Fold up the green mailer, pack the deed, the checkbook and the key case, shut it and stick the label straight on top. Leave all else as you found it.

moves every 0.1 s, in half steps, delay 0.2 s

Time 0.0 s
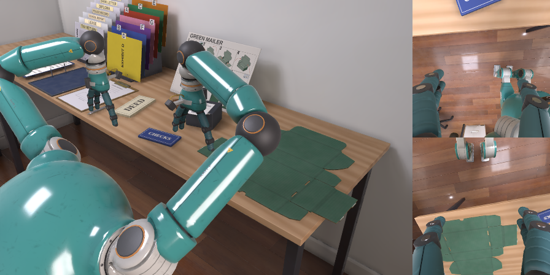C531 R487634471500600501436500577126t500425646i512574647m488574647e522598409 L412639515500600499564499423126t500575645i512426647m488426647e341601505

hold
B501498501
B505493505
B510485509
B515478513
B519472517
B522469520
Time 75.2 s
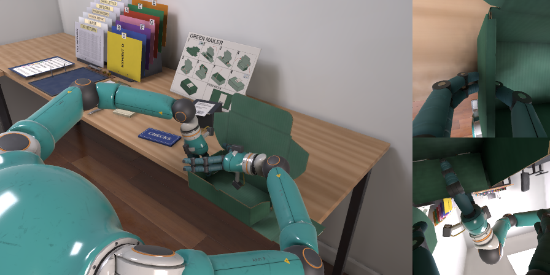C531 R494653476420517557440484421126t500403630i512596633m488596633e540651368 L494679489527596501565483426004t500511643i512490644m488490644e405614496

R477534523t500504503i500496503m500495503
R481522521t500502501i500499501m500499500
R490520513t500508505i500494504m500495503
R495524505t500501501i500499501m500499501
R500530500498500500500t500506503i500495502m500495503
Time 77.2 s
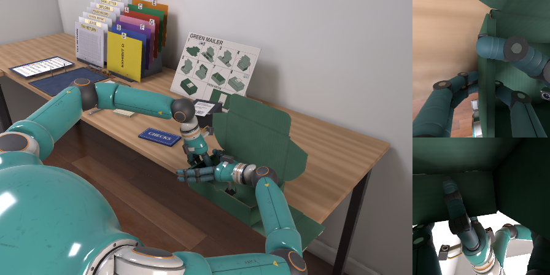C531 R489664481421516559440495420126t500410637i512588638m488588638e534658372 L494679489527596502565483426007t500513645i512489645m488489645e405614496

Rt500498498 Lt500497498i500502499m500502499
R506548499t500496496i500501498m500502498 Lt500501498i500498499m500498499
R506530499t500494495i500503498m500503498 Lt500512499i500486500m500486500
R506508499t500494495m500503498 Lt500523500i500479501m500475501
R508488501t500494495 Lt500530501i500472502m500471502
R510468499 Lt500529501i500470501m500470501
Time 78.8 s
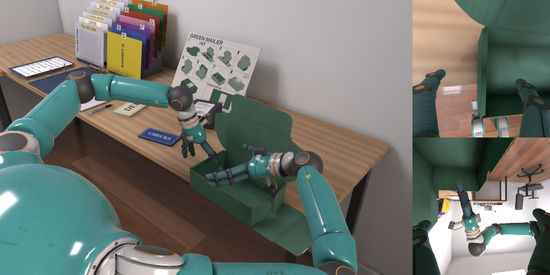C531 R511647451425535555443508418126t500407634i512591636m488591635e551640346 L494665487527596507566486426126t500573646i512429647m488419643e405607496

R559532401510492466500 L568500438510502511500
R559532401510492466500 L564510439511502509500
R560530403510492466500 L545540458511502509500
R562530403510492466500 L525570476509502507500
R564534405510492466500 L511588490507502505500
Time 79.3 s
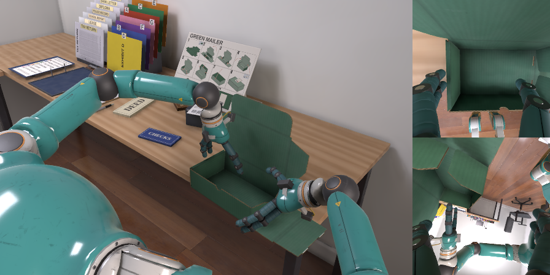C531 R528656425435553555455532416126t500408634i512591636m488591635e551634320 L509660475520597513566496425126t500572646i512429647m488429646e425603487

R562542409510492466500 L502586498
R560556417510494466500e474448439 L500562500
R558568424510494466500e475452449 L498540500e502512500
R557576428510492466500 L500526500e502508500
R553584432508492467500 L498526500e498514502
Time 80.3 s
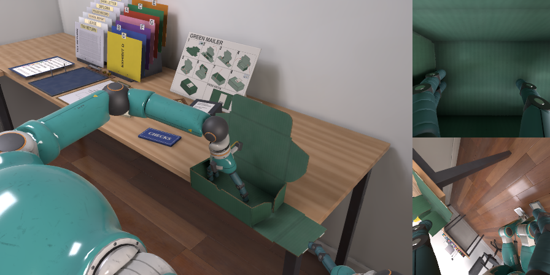C531 R556687386464572559493561421126t500408634i512591636m488591635e541621291 L512681472519597517565501424126t500572646i512429647m488428646e432613485

L498526500
Lm500503501
hold
hold
R502502502
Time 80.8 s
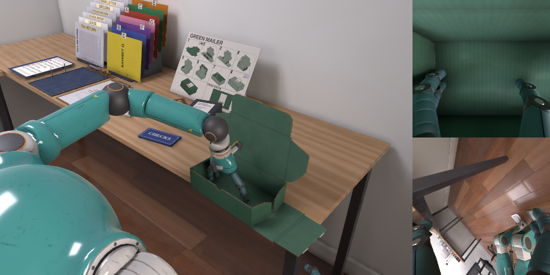C531 R557706385467573560496562422126t500408634i512591636m488591635e540633292 L512681472519597517565501424126t500572646i512429647m488428646e432613485

R487498520t500509506i500489507m500493505 Lm500504502
R459490552500504500500t500512509i500485510m500489508
R453468559t500512508i500486509m500489508
R475440538t500512506i500486505m500489507
R494426517t500512504i500485503m500488505
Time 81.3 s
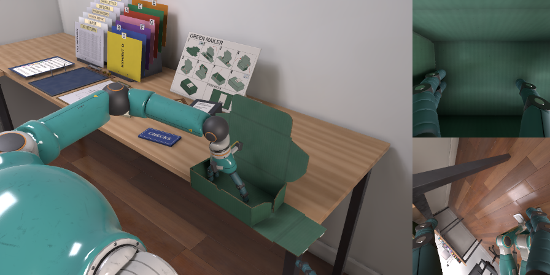C531 R551704392468573561494562422126t500416641i512581643m488584641e541633293 L512681472519597517565501424126t500572646i512429647m488428646e432613485

R500428512t500509502i500489501m500487503 Lm500505502
R503436520i500488500m500490501
R506440529497496496500t500502499i500489499m500488500
R511440539494488489500t500505499i500489500m500489500
R516442542491480481500t500509499i500488500m500488500 Lt500500499m500505501
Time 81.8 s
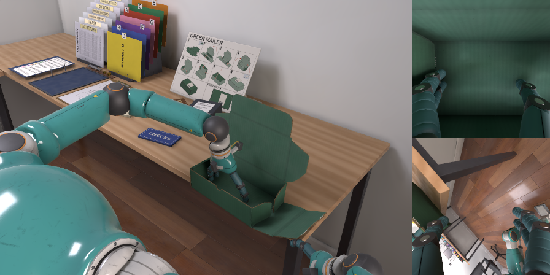C531 R549688396468573560494562422117t500431646i512563647m488567647e543623294 L512681472518597517565501424126t500572646i512429647m488428647e432613485

R517442548489476475500t500509500i500487500m500488500
R513444553488476471500t500508500i500488500m500488500 Lm500506501
R508446557488474471500t500507500i500488500m500488500 Lt500500501
R502450558488474473500t500508500i500488500m500488500
R498454561488476473500t500509500i500488500m500488500 Lm500506502
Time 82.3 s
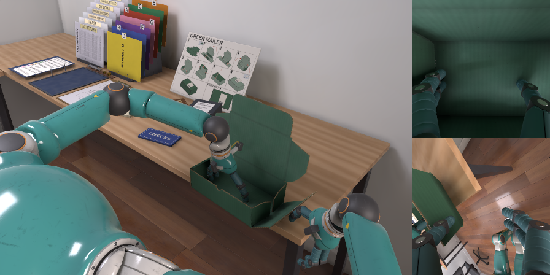C531 R553670409475584548522553418083t500445646i512543647m488547647e548624307 L512681472518597517565501424126t500573644i512429647m488428646e432613485

R494458563488476471500t500509500i500490500m500488500 Lt500499501
R491462566488474471500t500509500i500495500m500488500 Lm500506503
R487468568488474471500t500509500i500496500m500495500
R481472567488474471500t500511500i500498500m500495500 Lt500499501
R474478560488476473500i500499500m500499500
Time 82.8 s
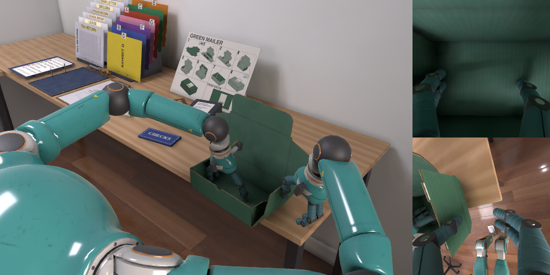C531 R552659423487593535550536421056t500458646i512529647m488532647e554625331 L512681472518597517565501424126t500573645i512429647m488428646e432613485

R467486555489482479500t500505499i500495499m500493499 Lm500507503
R461498552494490489500t500512496i500489497m500488497
R460512548t500517495i500486496m500485496 Lm500507502
R467524539t500501501i500504501m500504501 Lt500499500
R476534529t500493503
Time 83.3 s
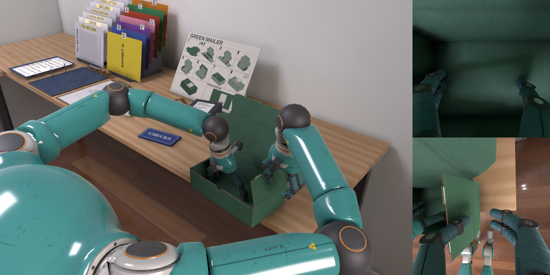C531 R543654439501597525570517430029t500475644i512521645m488520645e552622354 L512680472518597517565501424126t500572646i512429647m488429647e432613485

R479544525t500488504
R485550520t500489504 L500526498501500504500
R490554513500500502500t500490503
R497550506498502500500t500492502 Lm500508503
R499544504495502495500
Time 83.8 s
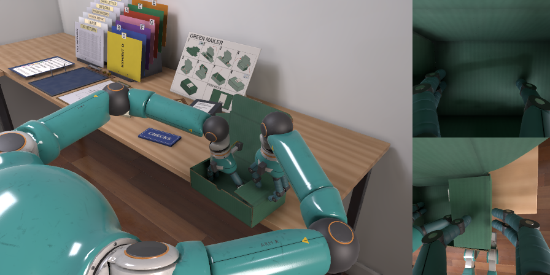C531 R537662446501597525569517430036t500473645i512526646m488526647e550627361 L512681472518597517565501424126t500572645i512429647m488428646e432613485

R500538502491502493500t500498500
R500538502489502491500t500501499 Lt500499501
R502538502491502491500t500503499m500499500 Lm500509503
R502538502491502491500t500507498i500497499m500496499 Lm500509502
R502530500491502493500t500508498i500495499m500494499
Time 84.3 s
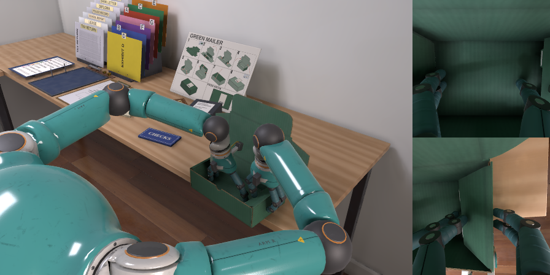C531 R536674446507598519569509428044t500467646i512528647m488528647e548631363 L512681472518597517565501424126t500572646i512429647m488428647e432613485

R502518500i500495499 Lm500509502
Rt500505499i500494499m500494499
R502506502t500505499
Rt500503500i500496500m500496499
Rt500501501i500498500m500497500 Lt500498500m500510503
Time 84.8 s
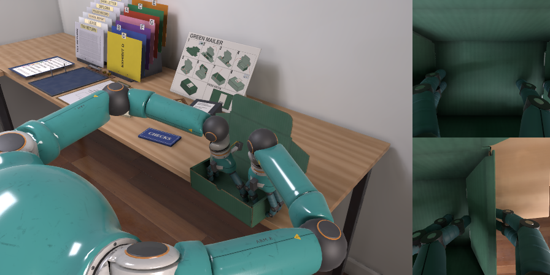C531 R536678446511598515568503427034t500474645i512525646m488525646e547632366 L512681472518597517565501424126t500572646i512429647m488428646e432613485

Rt500500501m500498500
L502502502500500500500
Lt500498501m500510504
hold
Lt500501500
hold
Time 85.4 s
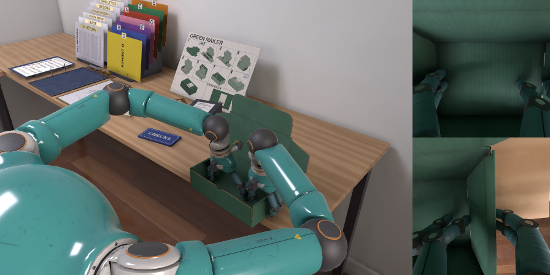C531 R536678446511598514568503427034t500474646i512525646m488525646e547632366 L513680472518597517565501424124t500571646i512429647m488430647e432612485

L500500500500500500500m500507502
hold
L500502500m500504501
Lm500502500
L500500500500500500500m500501500
Lm500500499
Lm500498499
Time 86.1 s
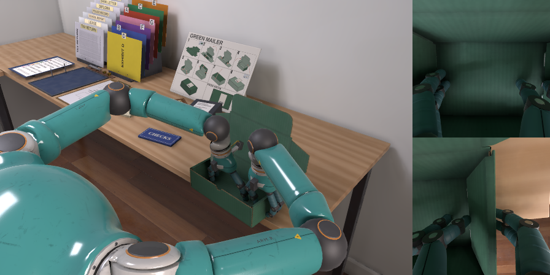C531 R536678446511598514568503427035t500474646i512525646m488525647e547632366 L513680472518597518565502424123t500572646i512429647m488434648e432612485

Lm500495499
Lm500495499
R502504498502500502500t500505498i500492498m500491497 Lt500504499i500496499m500493498
R502504498505498505500t500514496i500486496m500485496
R503506496507498507500t500520493i500482494m500481494 Lm500496499
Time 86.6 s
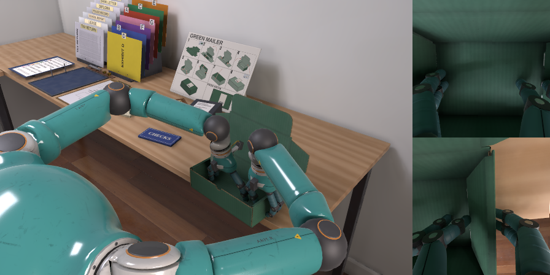C531 R536678446511598515568503427035t500474646i512525646m488525647e547632366 L512680472518597518565502424125t500572646i512429647m488431647e432612485

R504504497507500507500t500518493m500486495 Lt500501500
R503504496507500505500t500519493i500485495m500485495
R503504496507498505500
R505506495507498507500i500486496
R505506495511498509500t500520492i500487496m500487496
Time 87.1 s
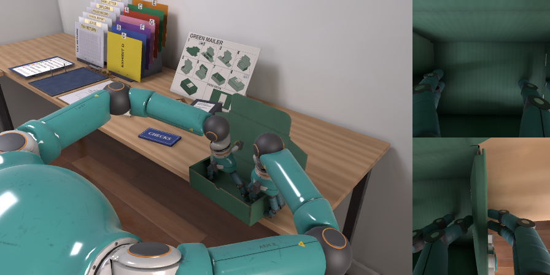C531 R537679446506598520569511428021t500479644i512517644m488517644e549634362 L512680472518597518565502424126t500576645i512425646m488425646e432612485

R507506493513496510500
R507506491513496510500
R507506493515496510500t500522492 L500498500
R507506493515498510500 L498490498500500502500
R505504493i500490497m500490497 L499468494
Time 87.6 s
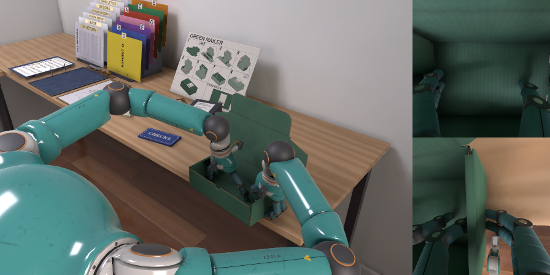C531 R538679445498595530570523432015t500480644i512512643m488512643e550636354 L512680472518597518565502424126t500576645i512425646m488425646e432612485

R503504496500500498500 L505440491
R500502500493502493500t500516492i500489497m500490497 L509418491
R500502500491502491500t500514494i500492498m500492498 L509412491
R500502502489502491500t500516493i500490497m500490498 L507430491492486501500
R500502502488502489500 L505460493478464505500
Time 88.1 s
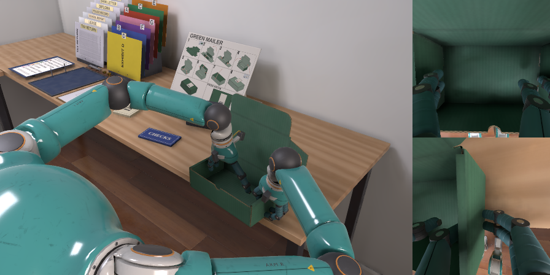C531 R538679444496594534569527433005t500487643i512509643m488508642e551637351 L513668471517597518565503424126t500576645i512425646m488425646e433606484

R500504502493502491500t500518492i500489496m500489496 L503486494469448506500
R500504500497502496500i500488496 L501494494464442505500
R500504500 L501492494464442505500
L499492494464442505500
L499492494464442505500
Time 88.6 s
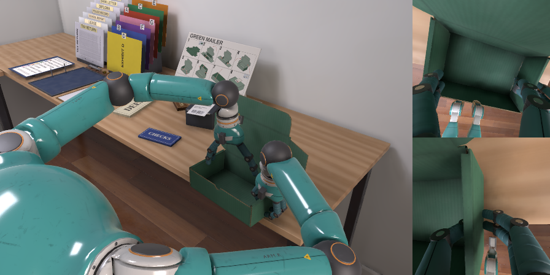C531 R538679444503596527570517431004t500487644i512508644m488508644e550635355 L514658468510599502586492450126t500576645i512425646m488425646e435604481

L499492496467444507500
L499492496465442507500
L499492494464442505500e478510517
L499494494466442505500e472510520
L497494492466444505500
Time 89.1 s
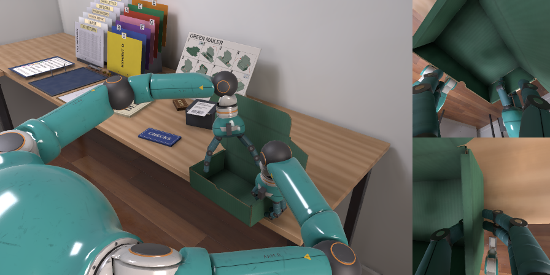C531 R539679444503596527570518430004t500487644i512508644m488508644e550635355 L514655466511596475599490505126t500576645i512425646m488425646e433607483

L504492483460454499500
L514500472450472491500
L523504463443484481500
L527504460441488478500
L525504458442490477500
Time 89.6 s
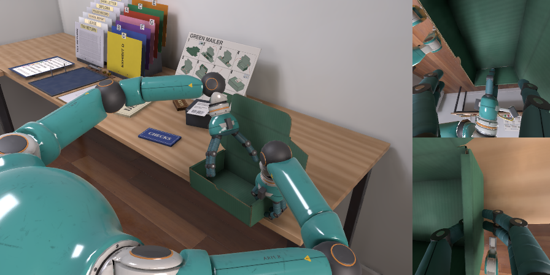C531 R538679444503596527570518430004t500487644i512508644m488508644e550636355 L515653461527582449587502548126t500576645i512425646m488425646e426614489

L526506456442490477500
L526506454442490477500
L526506454442488477500
L520504465453490482500
L510502483
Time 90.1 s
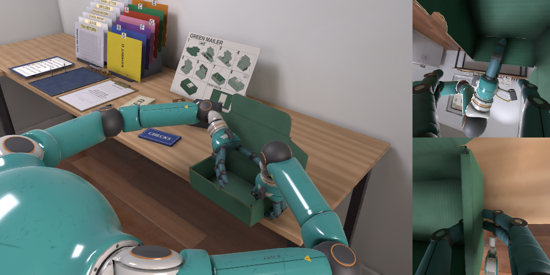C531 R538679444503596527570518430004t500487644i512508644m488508644e550636355 L523653449546538420583512554126t500576645i512425646m488425646e422636489

Ri500488494m500489496
L500502500500500500500
hold
R500500500
hold
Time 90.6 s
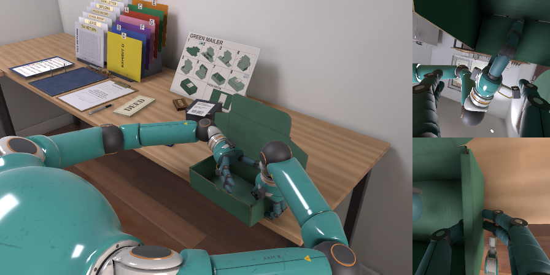C531 R538679444503596527570518430004t500487644i512508644m488508644e550636355 L525653444552517416582517555126t500576645i512425646m488425646e421647487

hold
hold
Rt500516493i500490496m500491497 L511518490t500506497i500494497m500494497
Rt500510496i500494498m500496499 L520536481t500513492i500487492m500487492
Rt500509497i500495498m500497499 L523536477
L520522481
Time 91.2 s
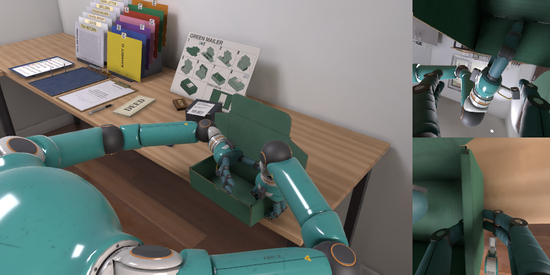C531 R538679444503596527570517430004t500487644i512508644m488508644e550636355 L526653444552517416582517555126t500576645i512425646m488425646e422647486

Rt500511496i500493498m500495499 L511520488
Rt500509497i500494498m500496499 L504524497
Rt500507497i500495498m500497499 L500528500
L498534500
Rt500505498i500497499m500499500 L498542502499500504500
